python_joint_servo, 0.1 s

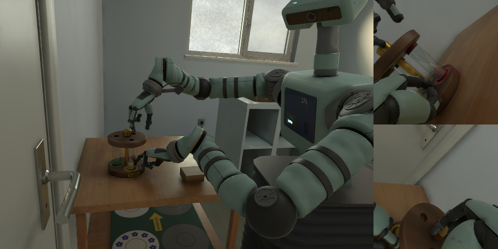R joints 80 40 -47 90 91 -87 45, 587 -43 134, 1 1 -100, 76 65 1, 26, tips 13 11 105, 13 62 105, 5 36 62. L joints 59 33 -57 105 34 -78 83, 556 2 4, 32 -13 -94, -88 33 -34, 0, tips 27 -65 80, 24 -93 102, 4 -34 54. Torso joints 208. Base. Camera 526 727 384, -10 -95 -29, -99 9 8
right.servo_j([1.389, 0.704, -0.815, 1.569, 1.596, -1.524, 0.782])
right.gripper.move(0.026)
right.move_thumb(0.013, 0.011, 0.105)
right.move_index(0.013, 0.062, 0.105)
right.move_middle(0.005, 0.036, 0.062)
left.servo_j([1.029, 0.578, -0.997, 1.841, 0.586, -1.353, 1.450])
left.gripper.move(0.000)
left.move_thumb(0.027, -0.065, 0.080)
left.move_index(0.024, -0.093, 0.102)
left.move_middle(0.004, -0.034, 0.054)
torso.move(0.208)
base.move(0.000, 0.000, 0.000)

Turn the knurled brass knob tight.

right.servo_j([1.410, 0.662, -0.815, 1.492, 1.614, -1.518, 0.711])
right.gripper.move(0.028)
right.move_thumb(0.012, 0.011, 0.105)
right.move_index(0.014, 0.068, 0.105)
left.servo_j([1.038, 0.571, -1.010, 1.811, 0.631, -1.360, 1.431])
left.move_index(0.021, -0.060, 0.106)
left.move_middle(0.004, -0.034, 0.055)
torso.move(0.207)
